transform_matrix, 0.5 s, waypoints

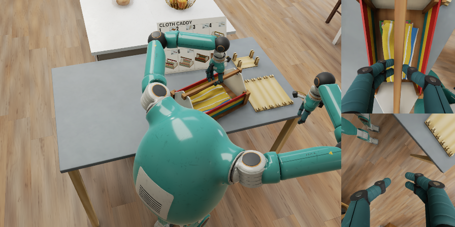R 484 -240 1089, 4 1 -100, 96 29 4, 30, tips 0 -24 145, 12 23 146, -12 23 147. L 433 207 1033, 0 0 -100, -25 -97 0, 13, tips 0 15 145, 12 -14 147, -12 -14 147. Base. Camera -554 -345 2090, 49 41 -77, 68 -73 5
right matrix: -0.288 0.957 0.038 0.484 0.958 0.288 0.014 -0.240 0.002 0.041 -0.999 1.089; gripper: 0.030; thumb: 0.000 -0.024 0.145; index: 0.012 0.023 0.146; middle: -0.012 0.023 0.147
left matrix: 0.968 -0.251 0.001 0.433 -0.251 -0.968 -0.004 0.207 0.002 0.003 -1.000 1.033; gripper: 0.013; thumb: 0.000 0.015 0.145; index: 0.012 -0.014 0.147; middle: -0.012 -0.014 0.147
base: 0.000 0.000 0.000

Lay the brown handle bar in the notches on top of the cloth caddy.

right matrix: -0.288 0.957 0.038 0.484 0.958 0.288 0.014 -0.240 0.003 0.040 -0.999 1.089; thumb: 0.000 -0.025 0.146
left matrix: 0.968 -0.251 0.000 0.433 -0.251 -0.968 -0.004 0.207 0.001 0.004 -1.000 1.028; gripper: 0.000; thumb: 0.000 0.000 0.138; index: 0.012 -0.003 0.142; middle: -0.012 -0.002 0.142
